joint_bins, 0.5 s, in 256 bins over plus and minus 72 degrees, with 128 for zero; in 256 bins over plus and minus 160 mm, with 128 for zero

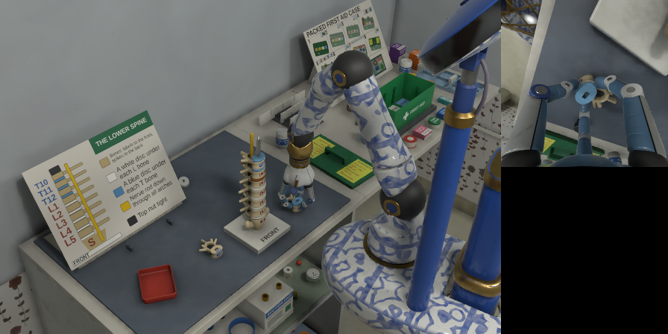R joints 8 26 -9 128 8 27 -12, 397 -97 840, -1 0 -100, 98 -20 -1, 29, tips 0 -18 146, 22 13 147, -21 12 146. Torso joints 521. Base. Camera -268 1214 2102, 43 -67 -61, -85 -53 -1

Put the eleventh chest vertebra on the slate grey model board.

129 131 129 128 129 125 127 27 128 123 130 134 131 130 122 131 130 128 128 128 128
